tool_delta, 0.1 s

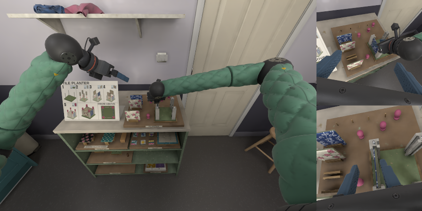R -19 448 646, -7 76 65, 99 -1 11, 44. L -193 212 499, 42 66 62, 84 -2 -54, 110. Base. Camera 623, 0 61 79, 100 0 0

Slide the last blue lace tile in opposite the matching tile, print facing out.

R516485506510492488500 L500499501500500500500
